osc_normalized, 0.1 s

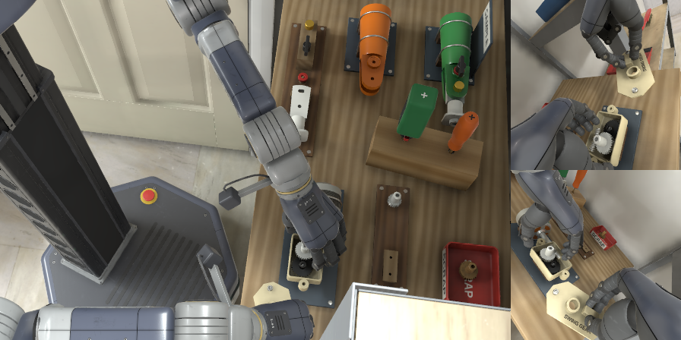R 440 -92 920, 0 0 -100, 76 65 0, 7, tips 15 34 124, 24 57 126, 6 57 125, -10 43 56, -22 42 51. L 413 55 888, 2 -1 -100, -91 42 -2, 58, tips 15 -10 125, 21 -84 126, 4 -81 126, -13 -81 122, -30 -86 110. Base. Camera 484 -277 1935, -18 36 -91, 89 46 1

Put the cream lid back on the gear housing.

[0.000, 0.000, 0.000, 0.000, 0.000, 0.000, 1.00, 0.000, 0.000, 0.000, 0.000, 0.000, 0.000, 0.000, 0.000, 0.000, 0.000, 0.000, 0.000, 0.000, 0.000, 0.000, 0.000, 0.000, 0.000, 0.000, 0.000, 0.000, -0.30, 0.000, 0.000, 0.000, 0.000, 0.000, 0.000, 0.000, 0.000, 0.000, 0.000, 0.000, 0.000, 0.000, -0.009, -0.001, 0.000, 0.000, 0.000]
